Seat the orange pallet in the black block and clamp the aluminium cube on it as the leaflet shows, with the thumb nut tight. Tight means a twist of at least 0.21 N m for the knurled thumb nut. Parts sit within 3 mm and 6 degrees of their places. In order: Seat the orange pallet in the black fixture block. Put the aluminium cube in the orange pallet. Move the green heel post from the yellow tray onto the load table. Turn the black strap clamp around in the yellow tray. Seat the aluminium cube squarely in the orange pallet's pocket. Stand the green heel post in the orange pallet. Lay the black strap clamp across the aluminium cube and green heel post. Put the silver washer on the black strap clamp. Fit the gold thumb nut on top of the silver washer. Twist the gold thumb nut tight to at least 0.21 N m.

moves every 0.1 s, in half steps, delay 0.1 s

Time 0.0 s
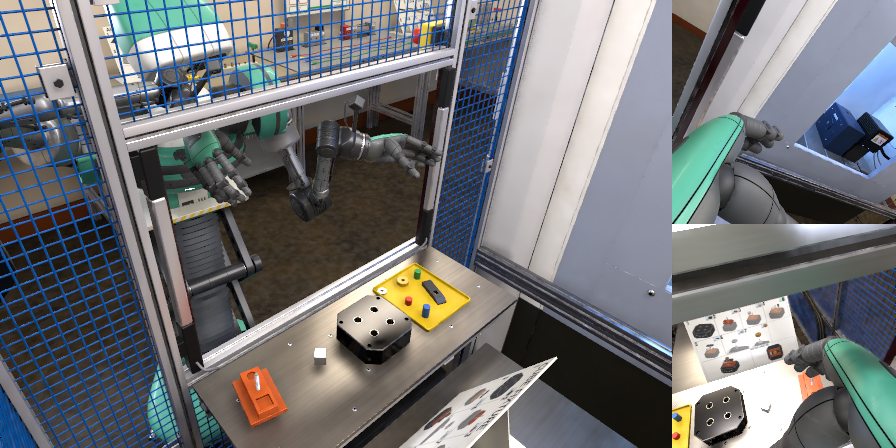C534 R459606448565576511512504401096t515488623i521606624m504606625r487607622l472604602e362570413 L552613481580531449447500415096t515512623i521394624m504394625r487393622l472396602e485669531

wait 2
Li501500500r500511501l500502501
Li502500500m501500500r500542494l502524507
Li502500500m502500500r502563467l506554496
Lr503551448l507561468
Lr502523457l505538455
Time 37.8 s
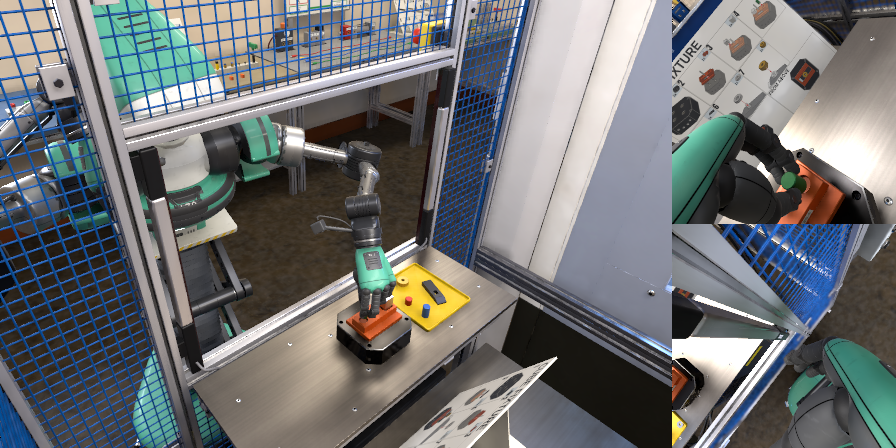C534 R415610438576558531471571436096t515488623i521606624m504606625r487607622l472604602e336614397 L522677433500600498474502597009t514468624i524443626m507445625r490457556l478458551e520643541

L500506497497500502500
L500504497497500502500
L500504497
hold
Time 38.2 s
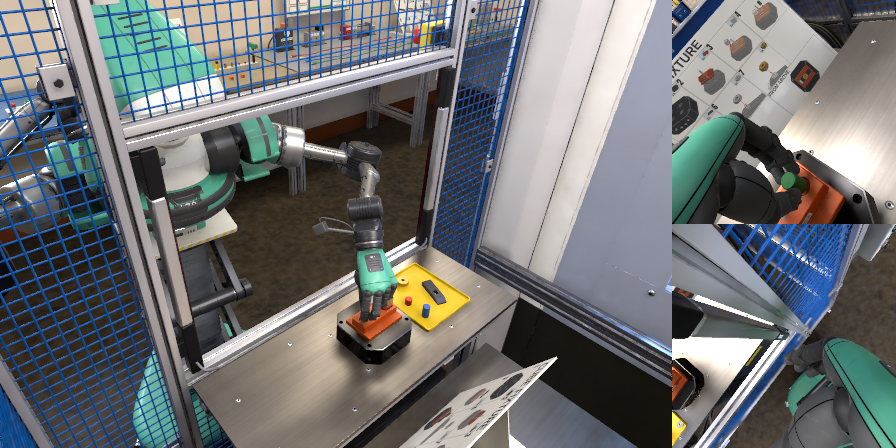C534 R415610438576558531471571436096t515488623i521606624m504606625r487607622l472604602e336614397 L522678432498600496474503597009t514468624i524443626m507445625r490457556l478458551e520644542

L500500500t504483494i498513495m499505498
hold
hold
L500500500500500503500
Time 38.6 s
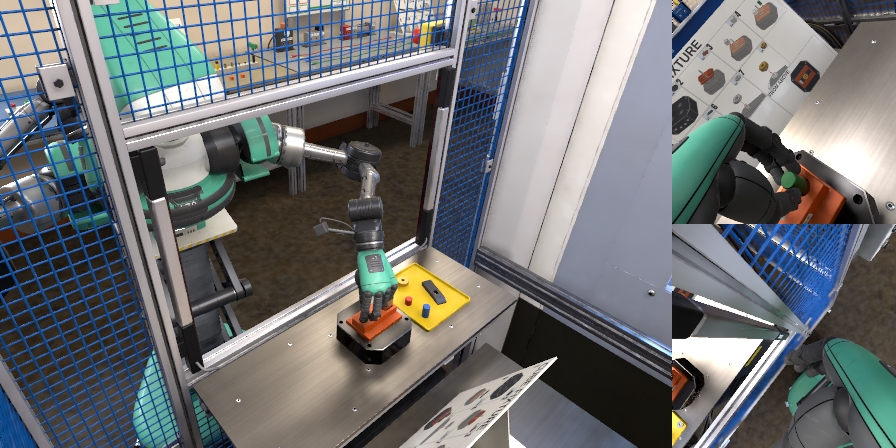C534 R415610438576558531471571436096t515488623i521606624m504606625r487607622l472604602e336614397 L522678432498600496474503597008t514468624i525444626m506445625r490457556l478458551e520644542

L498500501
L498502501
hold
L498502501
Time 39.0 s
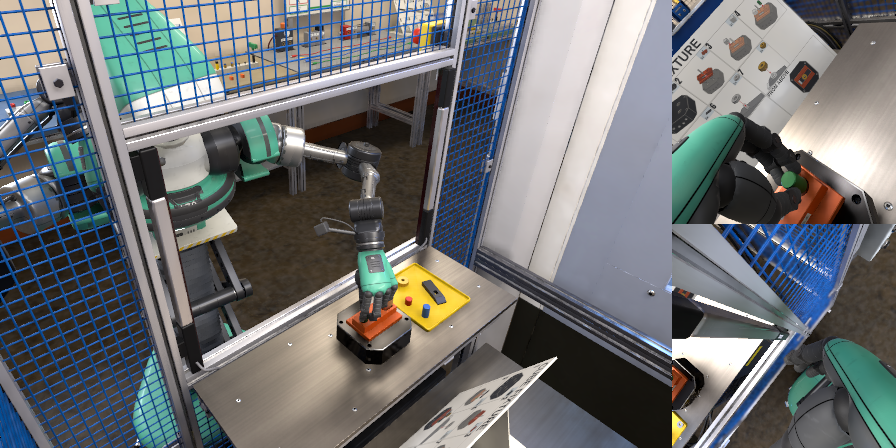C534 R415610438576558531471571436096t515488623i521606624m504606625r487607622l472604602e336614397 L522679432497600496474503597008t514468624i525444626m506445625r490457556l478458551e520644542

L498502501
L500504500
L500506500
L500508500
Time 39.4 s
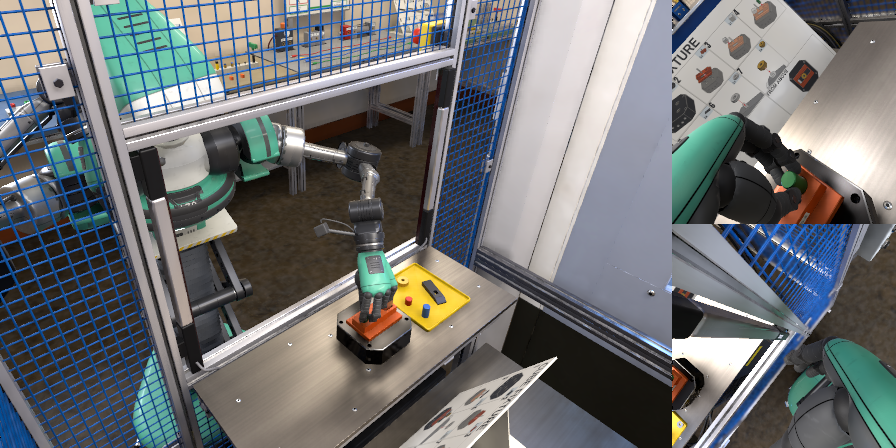C534 R415610438576558531471571436096t515488623i521606624m504606625r487607622l472604602e336614397 L522680432497600496474503597008t514468624i525444626m506445625r490457556l478458551e520644542

L500506500i496514495m500503499
L500500500
hold
L500500500
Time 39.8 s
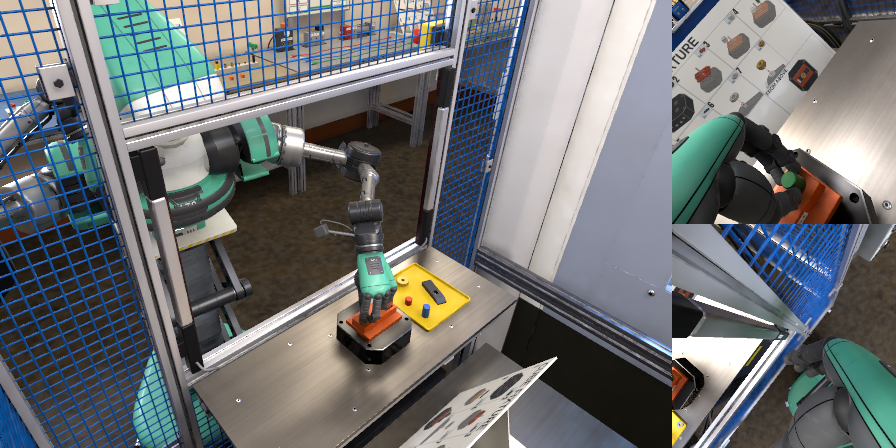C534 R415610438576558531471571436096t515488623i521606624m504606625r487607622l472604602e336614397 L522680432497600496474503597008t514468624i525444626m506445625r490457556l478458551e520644542

hold
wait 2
Lt504485496
L500498500t502493499i498506498m500501500
Lt500501500i500499500m500499500
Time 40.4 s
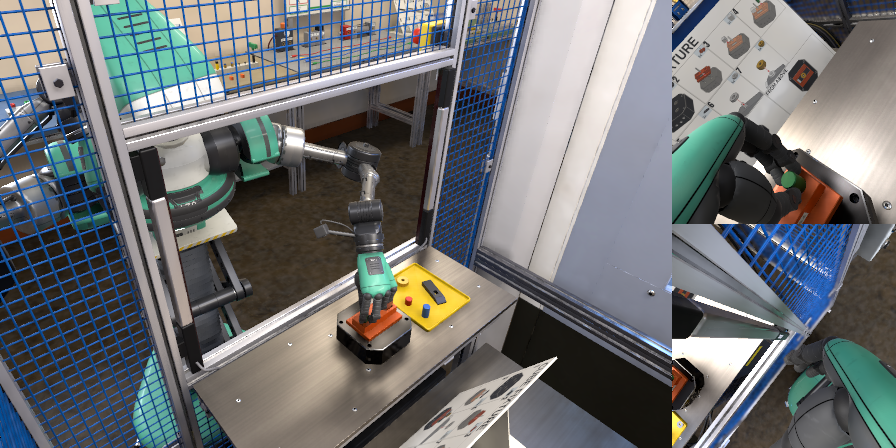C534 R415610438576558531471571436096t515488623i521606624m504606625r487607622l472604602e336614397 L522680432497600496474503597009t514468624i525444626m506445625r490457556l478458551e520644542

L500494500
L500474500t500501500i500498500m500498500
L501448502t500502500i500498500m500497500
L506424508499508496500t500504500i500496500m500496500
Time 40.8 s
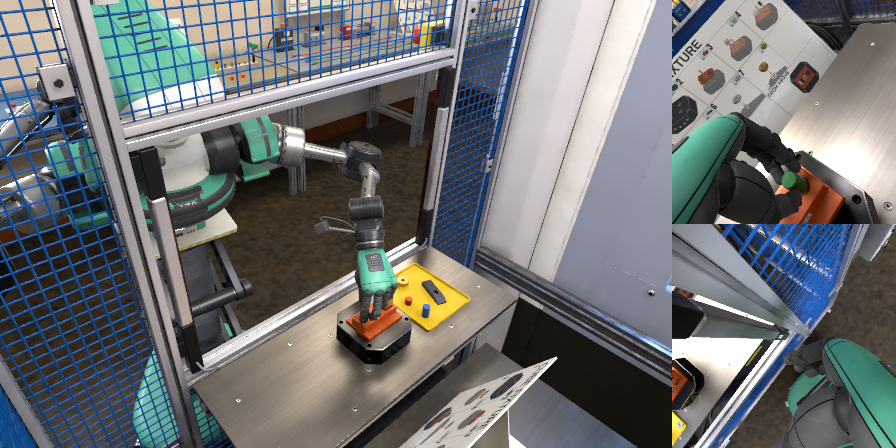C534 R415610438576558531471571436096t515488623i521606624m504606625r487607622l472604602e337614397 L522676432497600496474503597013t514470624i525441627m506444625r490457556l478458551e520644542

L515418516497516492500t501509500i499488499m500488500r500502503l501502502
L527450527496524488500t501509500i499488499m500487500r500501503l500501503
L535490534496530485500t501505500i499492499r500502506l501502505
L537516537495534484500t501500500r500501503l500501503
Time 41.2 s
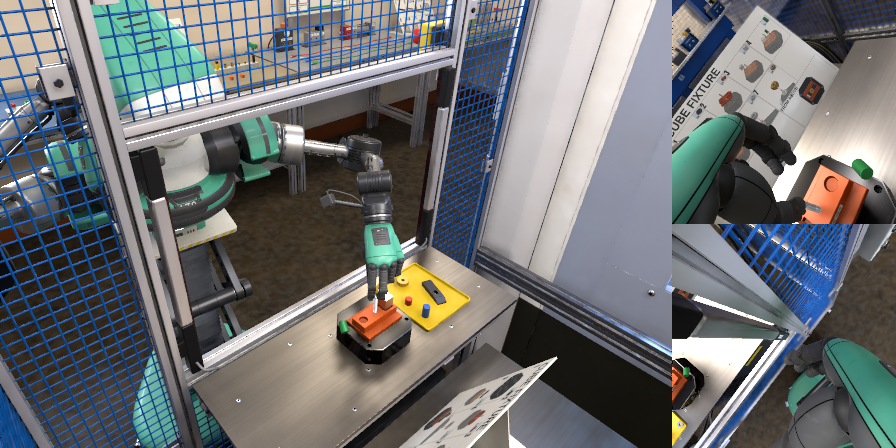C534 R415610438576558531471571436096t515488623i521606624m504606625r487607622l472604602e336614397 L526664436503600493488507599033t515479624i524430626m506431625r490458559l478459553e521639544

L537524537494534482500t500499500r500500502l501502503
L535526538494534482500t500499500r500500502l501501503
L535526538495534484500m501500500
L538528539498534484500r500500502
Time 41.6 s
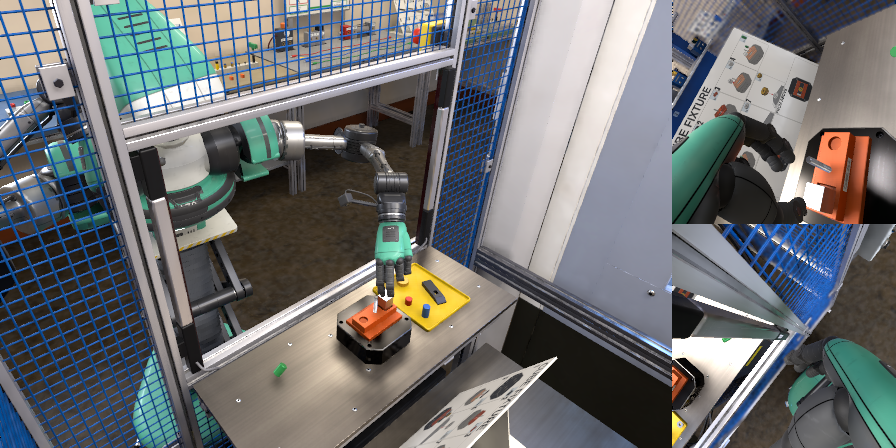C534 R415610438576558531471571436096t515488623i521606624m504606625r487607622l472604602e336614397 L534669444513598487514511598034t515478624i524429625m506429625r490459563l479461558e519636554

L541528539499536486500r500500502l500500501
L541528539503536488500l500500501
L541528539504536489500
L542530540508538491500r500501501
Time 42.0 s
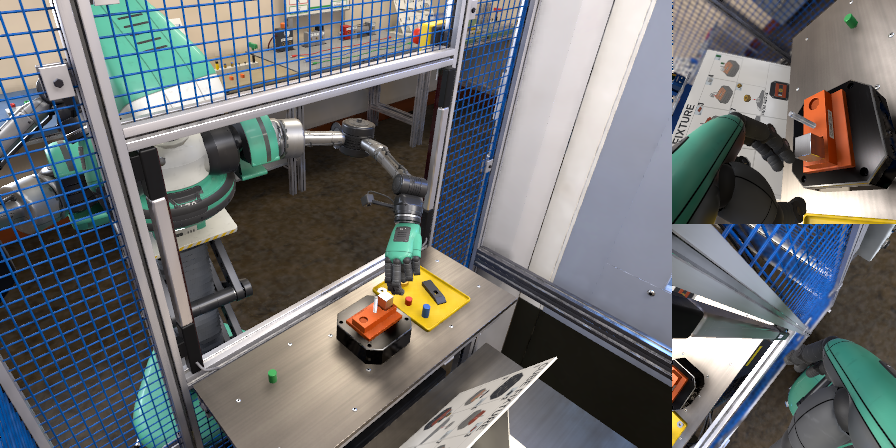C534 R415610438576558531471571436096t515488623i521606624m504606625r487607622l472604602e336614397 L543675452519597483540508591034t515478624i524429625m507429625r490459565l479461559e517634559

L542530540511538494500
L543528538510538497500
L544528539510536500500
L544528539511536504500e511520456
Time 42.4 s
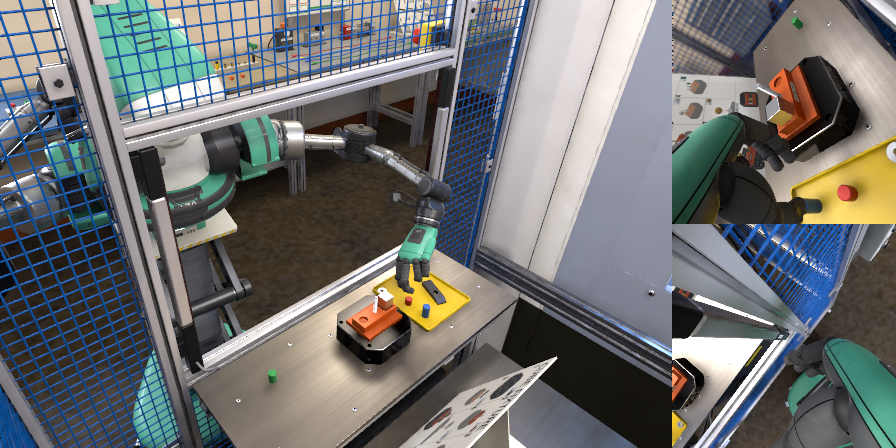C534 R415610438576558531471571436096t515488623i521606624m504606625r487607622l472604602e336614397 L552681461518597484564501577034t515478624i524429625m507429625r490460566l479461559e518637556

L543528538511536507500
L541528536511538507500
L541530536512538506500
L542526533512536506500
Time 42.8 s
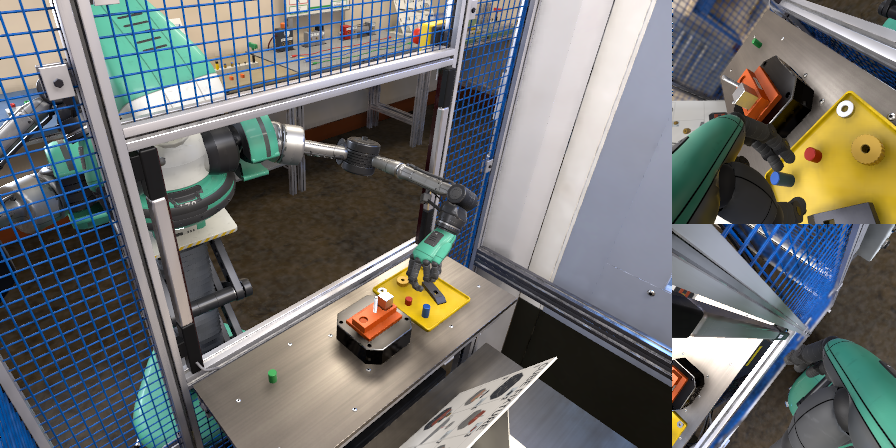C534 R415610438576558531471571436096t515488623i521606624m504606625r487607622l472604602e336614397 L561687469509599486582500557034t515478624i524429625m507429625r490460566l479461559e520641546

L538526531511532504500
L525528521510522503500
L513528513506512501500
L505518506
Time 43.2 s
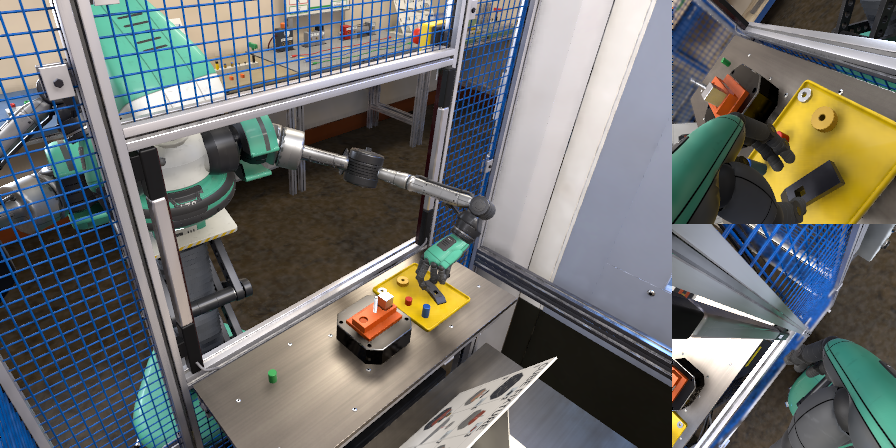C534 R415610438576558531471571436096t515488623i521606624m504606625r487607622l472604602e336614397 L567693475503600491592501540034t515478624i524429625m507429625r490460566l479461559e521643530

L502506503
L500500500502500499500
hold
L500500500
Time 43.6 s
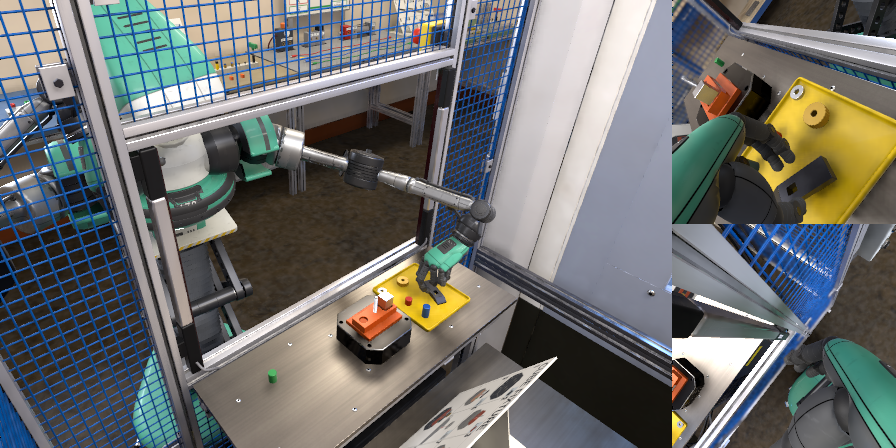C534 R415610438576558531471571436096t515488623i521606624m504606625r487607622l472604602e336614397 L568695475504600492592500539034t515478624i524429625m507429625r490460566l479461559e521643528

L502504499
L502508499
L502510499502502499500
L502512499
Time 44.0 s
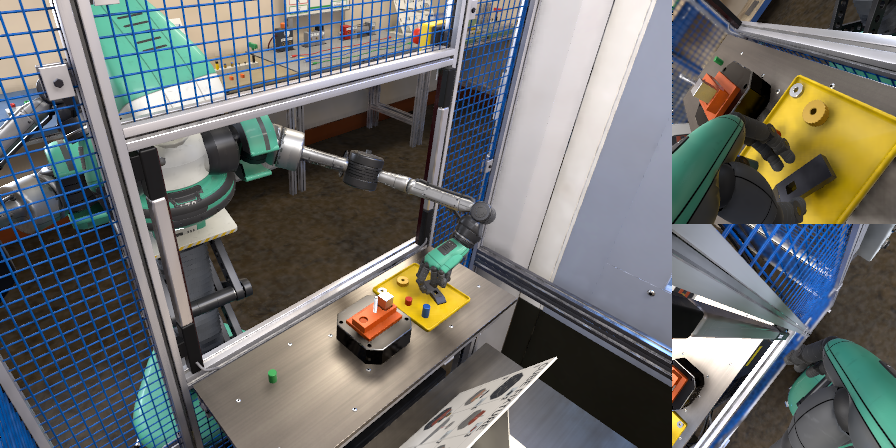C534 R415610438576558531471571436096t515488623i521606624m504606625r487607622l472604602e336614397 L568696475504600492592500538034t515478624i524429625m507429625r490460566l479461559e521643528

L502510499
L500510500
L500510500
L498510501
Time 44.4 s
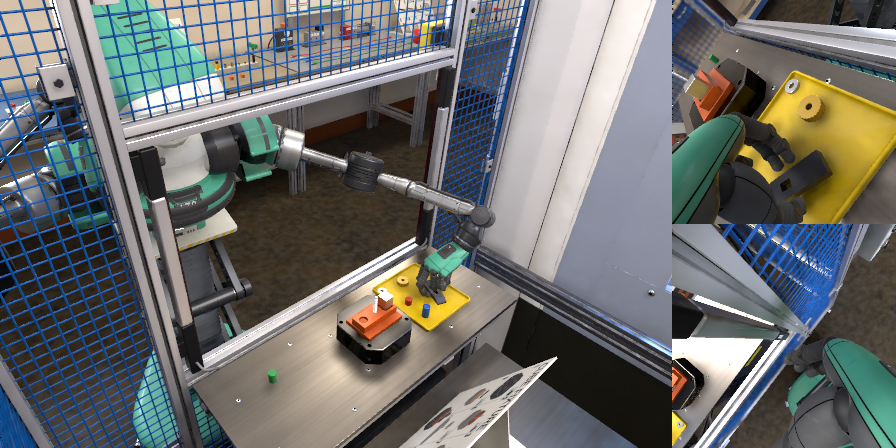C534 R415610438576558531471571436096t515488623i521606624m504606625r487607622l472604602e336614397 L568698475504600493593499538034t515478624i524429625m507429625r490460566l479461559e521644526

L500506500
L500498500
hold
hold
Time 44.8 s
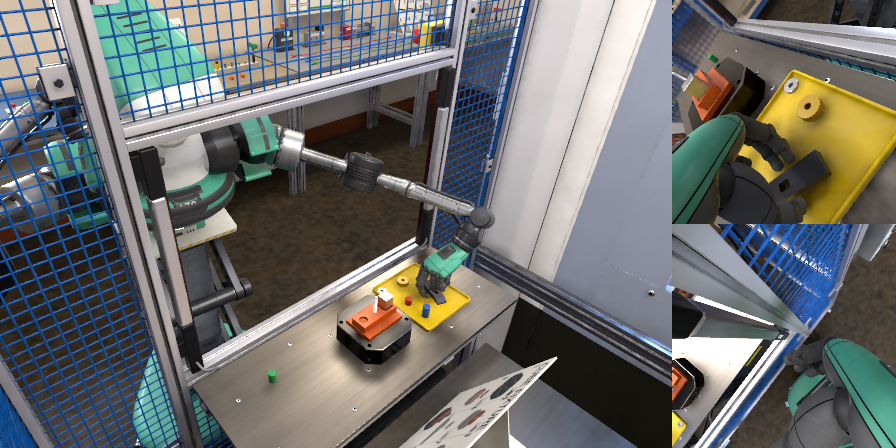C534 R415610438576558531471571436096t515488623i521606624m504606625r487607622l472604602e336614397 L568699475504600493593499538034t515478624i524429625m507429625r490460566l479461559e521644526

hold
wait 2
Lt500495500i500505500m500505500
hold
Lt500495500i500505500m500505500
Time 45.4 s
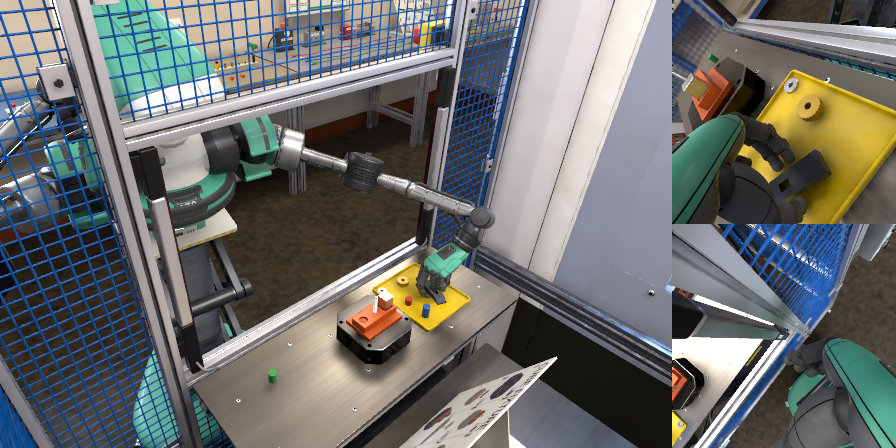C534 R415610438576558531471571436096t515488623i521606624m504606625r487607622l472604602e336614397 L568699475504600493593499538032t515477624i524430625m507430625r490460566l479461559e521644526

Lt500496500i500505500m500505500
Lt500501500i500505500m500505500
Lt500497499i499501499m500502499
Lt501485496i499505498m499505497r500500498l500499499
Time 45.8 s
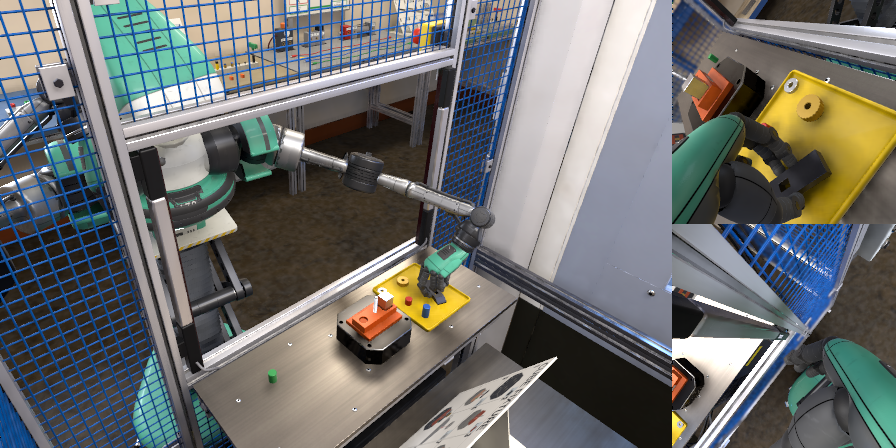C534 R415610438576558531471571436096t515488623i521606624m504606625r487607622l472604602e336614397 L568699475504600493593499538024t515474625i524435626m507435626r490460566l479461559e521644526

Lt502473492i498509497m499509496r500500497l501500497
Lt503471490i498512496m499512495r500500497l501500497
Lt503473490i498513496r500500497l501499497
Lt503473490i498515496m499514495r500500497l501499497
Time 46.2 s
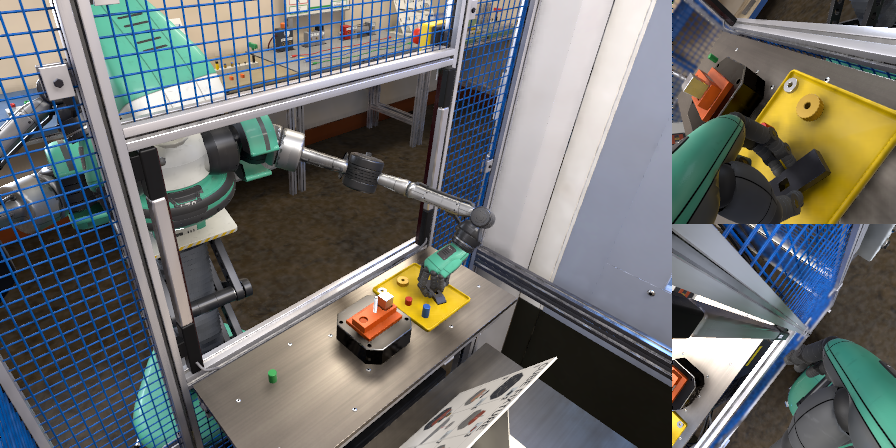C534 R415610438576558531471571436096t515488623i521606624m504606625r487607622l472604602e336614397 L568699475504600493593499538021t515471624i523435625m506435625r490460563l479461557e521644526

Lm499514494r500500497
Lr500499497l500500498
L500498500
L500490500i499514495r500499497l500500498
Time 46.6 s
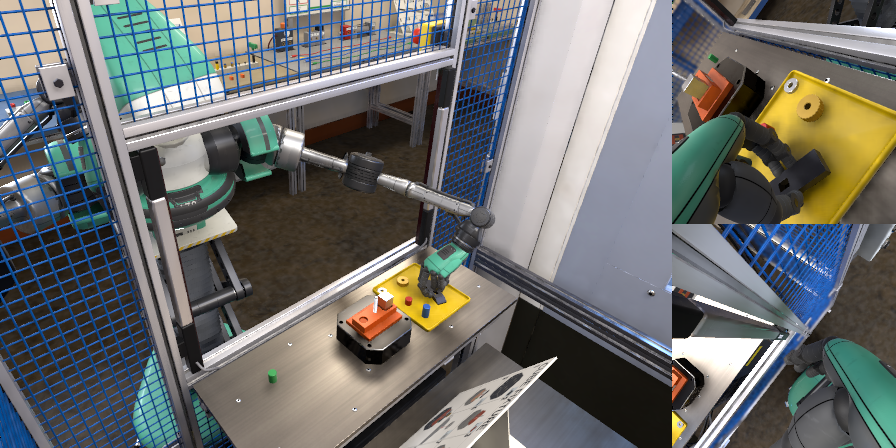C534 R415610438576558531471571436096t515488623i521606624m504606625r487607622l472604602e336614397 L568699475504600493593499538020t515471624i523436626m506436625r490460560l479460554e521644526

L499480498500498500500
L495470497500494500500
L491464492500486500500t502473489r500499499l500499499
L483466485501474502500
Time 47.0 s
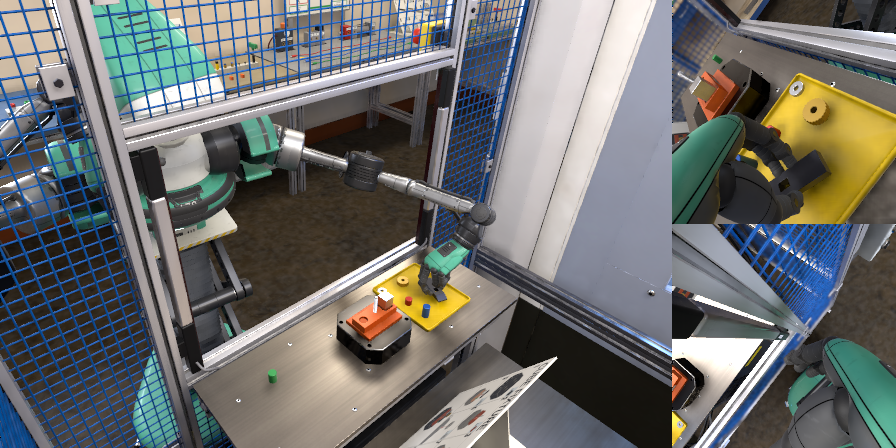C534 R415610438576558531471571436096t515488623i521606624m504606625r487607622l472604602e336614397 L568695474504600493592499539020t515471624i524436625m506436625r490459557l479460552e521643528

L474470477501466502500
L470472475500464503500r499499499l500499500
L470472475500462503500
L472472474500462503500
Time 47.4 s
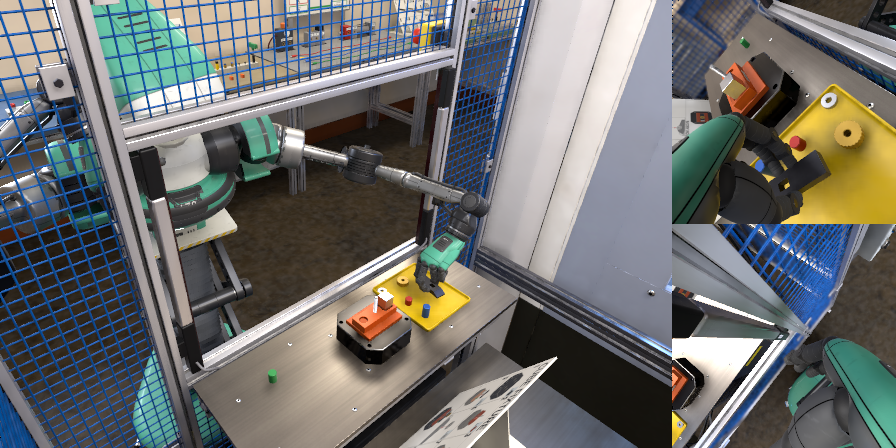C534 R415610438576558531471571436096t515488623i521606624m504606625r487607622l472604602e336614397 L563689470505600495581499559020t515471624i524436625m506436625r490458556l478459551e521643537

L472472474501462502500
L473472476501462502500
L473474476500462500500
L472472474498462501500
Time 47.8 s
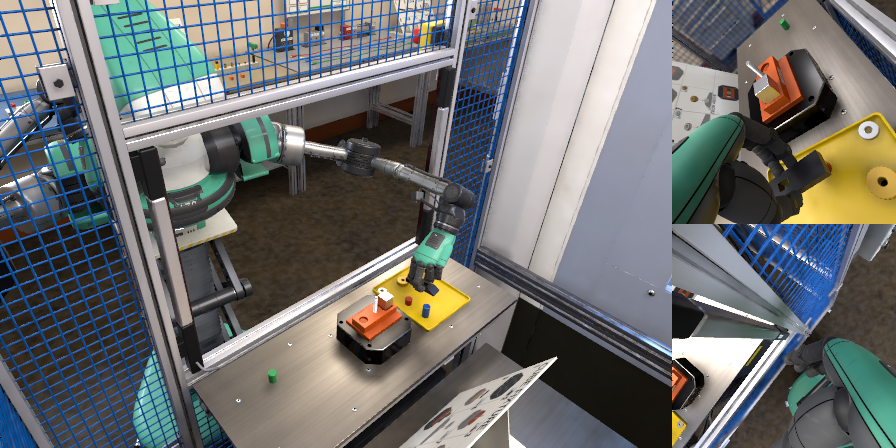C534 R415610438576558531471571436096t515488623i521606624m504606625r487607622l472604602e336614397 L557684465505600497561499579020t515471624i524436625m506436625r490457556l478458551e520642546

L472472474500462503500
L473472476501462502500e497476525
L473474476500462500500
L470472475500462500500
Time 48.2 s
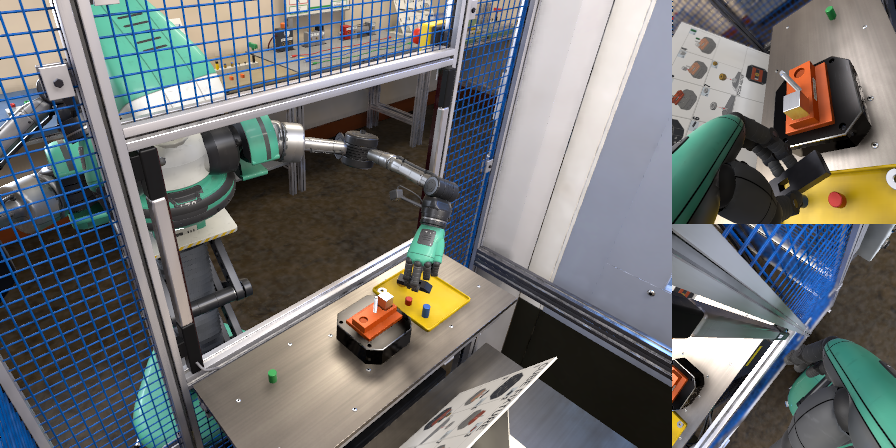C534 R415610438576558531471571436096t515488623i521606624m504606625r487607622l472604602e336614397 L551678459504600499537499593020t515471624i524436625m506436625r490457556l478458551e519638552

L470472475500464500500
L472472474500462500500
L472474474500462500500
L472472474502462499500
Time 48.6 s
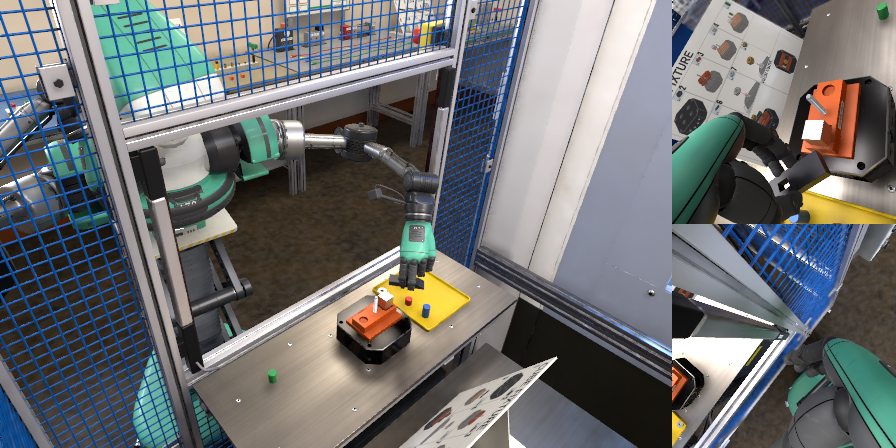C534 R415610438576558531471571436096t515488623i521606624m504606625r487607622l472604602e336614397 L545673454505600500510499600020t515471624i524436625m506436625r490457556l478458551e518635555

L472472474502462499500
L472472474502462499500
L472472474499462498500
L472472474499462498500
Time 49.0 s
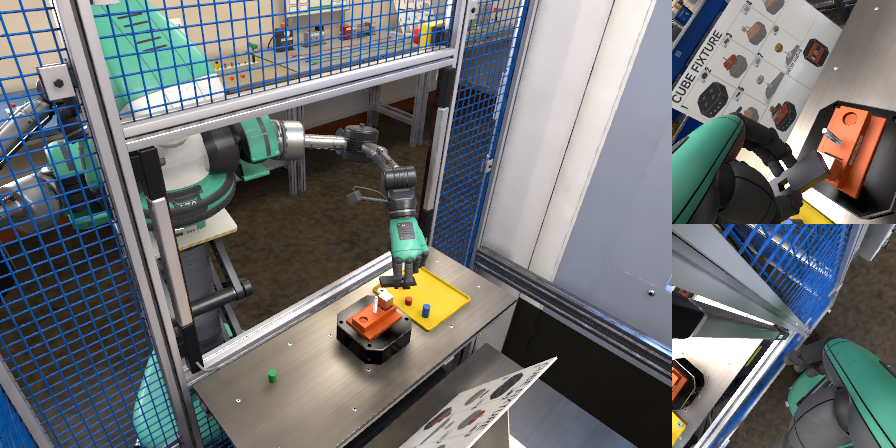C534 R415610438576558531471571436096t515488623i521606624m504606625r487607622l472604602e336614397 L539667449505600503482498598020t515471624i524436625m506436625r490457556l478458551e519635552

L472472474502462499500
L472474474502462499500
L470474475502464499500
L470474475502464499500
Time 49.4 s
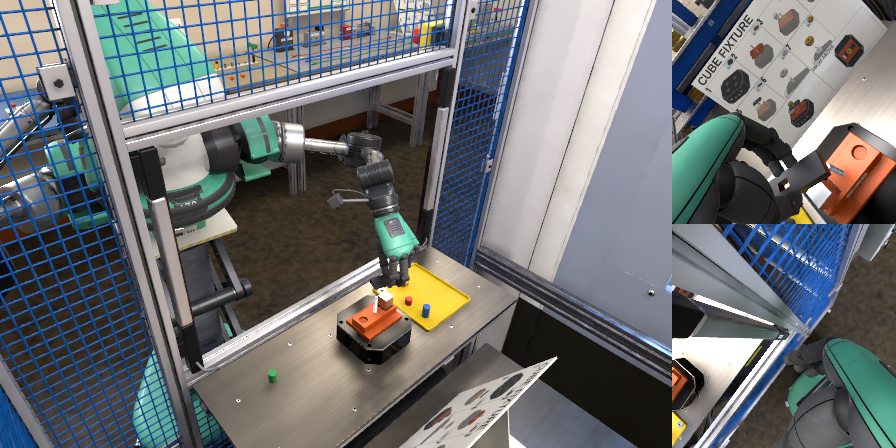C534 R415610438576558531471571436096t515488623i521606624m504606625r487607622l472604602e336614397 L533662443505600504455498589020t515471624i524436625m506436625r490457556l478458551e521638544

L473486476502464499500
L475514479502470499500
L483536485502478499500
L492542493
